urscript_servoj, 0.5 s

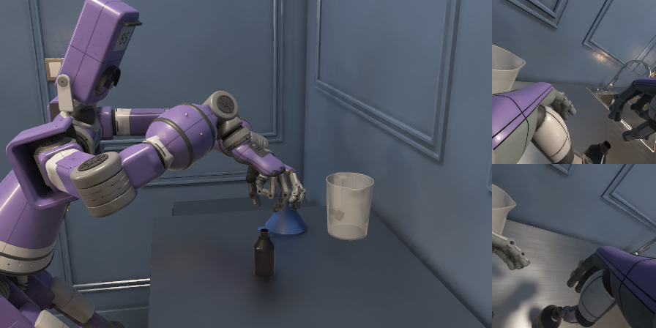R joints 135 70 -84 110 65 -95 69, 524 -358 168, 1 0 -100, 83 -56 1, 30, tips 15 24 124, 24 69 125, 6 69 126, -10 40 66. L joints 119 5 -93 69 119 -20 43, 559 -265 140, -37 -81 -45, -91 41 0, 70, tips 15 -4 125, 21 -89 125, 4 -89 125, -12 -90 122. Torso joints 383. Camera 328 -1382 585, 14 94 -30, 99 -15 -1
servoj([2.3542, 1.2163, -1.4671, 1.9205, 1.1421, -1.6593, 1.2099]) # right
rq_move(175) # right
set_thumb([0.015, 0.024, 0.124]) # right
set_index([0.024, 0.069, 0.125]) # right
set_middle([0.006, 0.069, 0.126]) # right
set_ring([-0.010, 0.040, 0.066]) # right
servoj([2.0856, 0.0819, -1.6313, 1.2056, 2.0741, -0.3488, 0.7505]) # left
rq_move(68) # left
set_thumb([0.015, -0.004, 0.125]) # left
set_index([0.021, -0.089, 0.125]) # left
set_middle([0.004, -0.089, 0.125]) # left
set_ring([-0.012, -0.090, 0.122]) # left
set_torso([0.383])

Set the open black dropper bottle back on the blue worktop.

servoj([2.3859, 1.2478, -1.5054, 1.9384, 1.1573, -1.6739, 1.2274]) # right
servoj([2.0821, 0.0816, -1.6317, 1.2050, 2.0738, -0.3478, 0.7488]) # left
set_index([0.021, -0.090, 0.125]) # left
set_torso([0.384])
